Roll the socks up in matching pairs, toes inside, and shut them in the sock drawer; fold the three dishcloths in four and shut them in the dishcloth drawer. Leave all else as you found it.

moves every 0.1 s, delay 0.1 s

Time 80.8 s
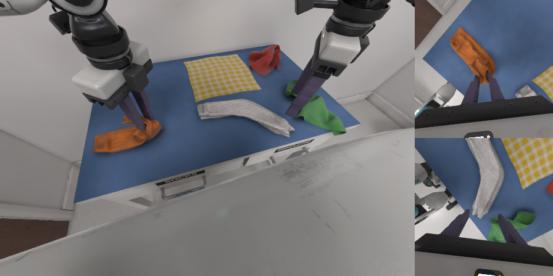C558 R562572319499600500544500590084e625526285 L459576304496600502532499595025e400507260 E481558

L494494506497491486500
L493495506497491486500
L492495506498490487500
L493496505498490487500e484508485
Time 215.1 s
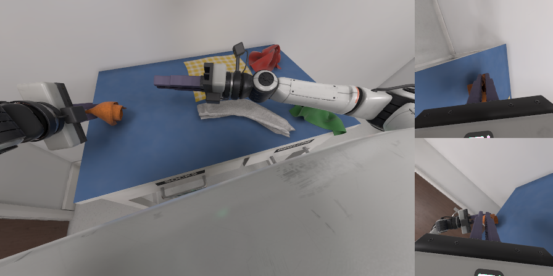C558 R468559325400501509506584554008e608559299 L418582321486565575488424564010e371531222 E481558

L502509493
L501507493
L501507492e499500496
L502507491
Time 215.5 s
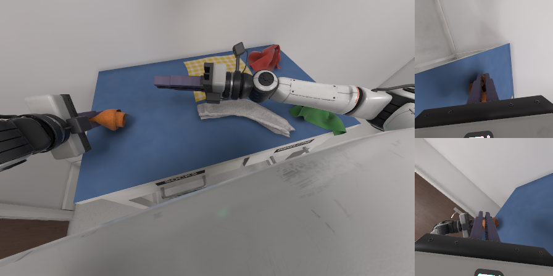C558 R468559325400501509506584554008e608559299 L419586318486565575488424564010e371533220 E481558

L502505492
L501505492
L501504492
L501504493
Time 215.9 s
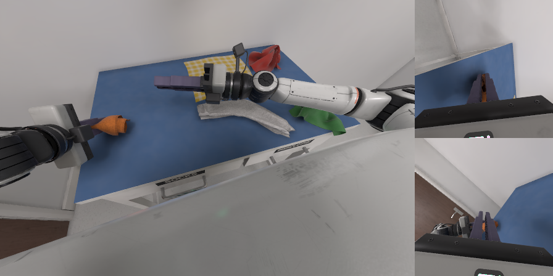C558 R468560325400501509506584554008e608559299 L420589314486565575488424564010e370534218 E481558

L501504494
L501503496
hold
hold
